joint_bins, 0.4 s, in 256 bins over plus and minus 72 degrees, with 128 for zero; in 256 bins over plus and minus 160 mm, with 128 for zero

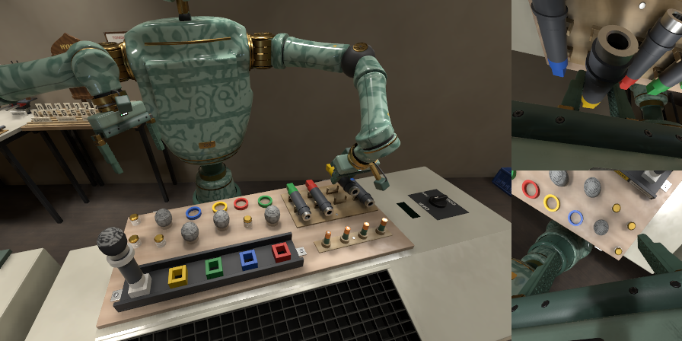R joints 92 52 -80 133 122 -106 69, 364 -161 236, 14 14 -98, 71 -70 0, 110. L joints 93 52 -115 78 142 -110 58, 410 388 83, -47 0 -88, 0 -100 0, 32. Torso joints 409. Base. Camera 902 18 523, -80 17 -58, 23 97 -4

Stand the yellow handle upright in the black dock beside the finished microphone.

109 150 131 127 111 141 99 255 142 134 133 157 113 142 146 0 130 128 128 128
